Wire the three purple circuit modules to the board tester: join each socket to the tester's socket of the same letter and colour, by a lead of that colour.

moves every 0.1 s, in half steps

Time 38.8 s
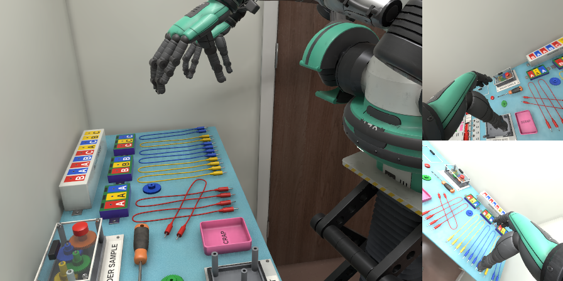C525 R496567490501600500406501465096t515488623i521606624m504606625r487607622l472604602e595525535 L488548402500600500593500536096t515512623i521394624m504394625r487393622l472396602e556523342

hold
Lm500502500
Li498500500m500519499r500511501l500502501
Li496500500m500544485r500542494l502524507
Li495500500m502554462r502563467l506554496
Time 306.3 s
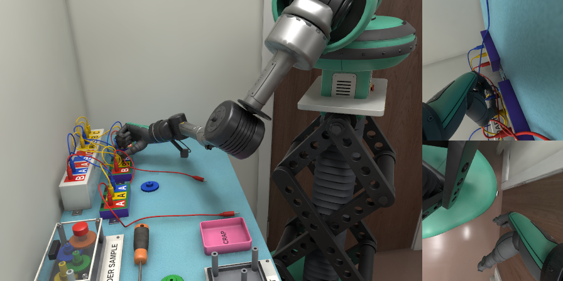C525 R614724531564573476436568535096t515488623i521606624m504606625r487607622l472604602e611589542 L423625484419542459547505412001t516466606i518443608m507455566r490458558l478460554e508576410

Lt502506502i499492499m500501505
Lt500503500i499495500m500500503r500501505l501500502
Li500498500m500500502r500500502l501500501
Lt500499499m500500502
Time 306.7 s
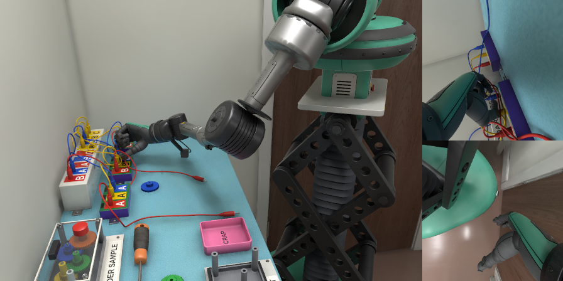C525 R614724531564573476436568535096t515488623i521606624m504606625r487607622l472604602e611589542 L424625484419542459547505412010t517470607i518436607m507455572r490460565l479461559e508576410

L506494502i500501500
L520484507m500501502
L529470510499504492500
L538454508499510478500e486476465
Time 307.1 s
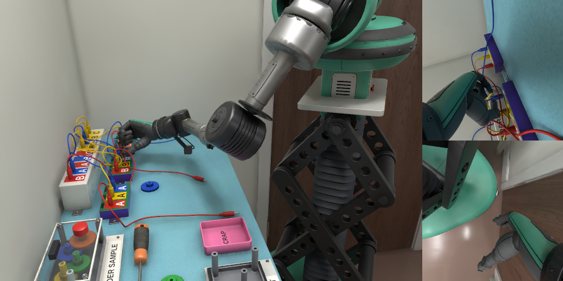C525 R614724531564573476436568535096t515488623i521606624m504606625r487607622l472604602e611589542 L427622485420544460546504411008t518470607i518437607m507457574r490460566l479461559e509576408

L542444501498516468500
L547440493497520460500
L551442483497524454500
L558444476497526450500
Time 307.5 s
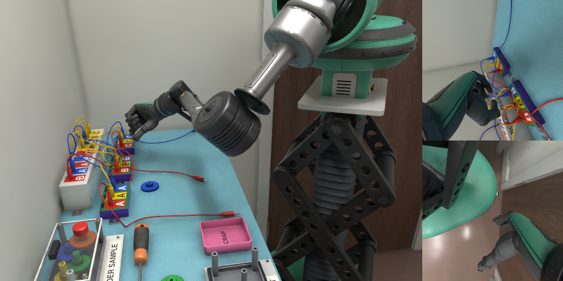C525 R614724530564573476436568535096t515488623i521606624m504606625r487607622l472604602e611589542 L437611484429564469533492406008t518470607i518437607m507457574r490460566l479461559e504566397

L564454470495526450500
L568464466495526448500
L571476463495526448500
L569486460497526448500
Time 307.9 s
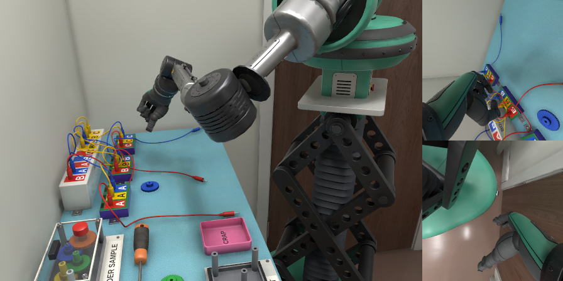C525 R614724530564573476436568535096t515488623i521606624m504606625r487607622l472604602e611589542 L452604478452585479509481402008t518470607i518437607m507457574r490460566l479461559e501553385

L569498458497526448500
L569508458496526446500
L565520460496526446500
L561532462495526448500
